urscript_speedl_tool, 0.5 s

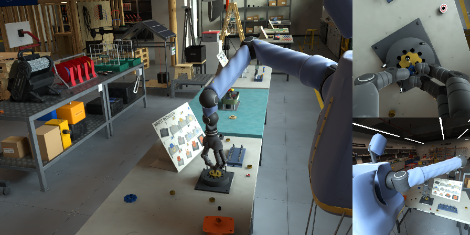R 151 788 1444, 5 100 -2, 65 -4 -76, 2, tips 0 -15 160, 15 16 162, -15 3 158. Base. Camera 871, -2 33 94, 100 5 0

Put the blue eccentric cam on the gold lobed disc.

speedl(in_tool([0.000, 0.000, 0.007, 0.00, 0.00, 0.00]), a=5)
rq_move(251)
set_thumb([0.000, -0.014, 0.006])
set_index([0.000, 0.026, 0.012])
set_middle([0.000, 0.000, 0.000])
set_base([0.000, 0.000, 0.000])
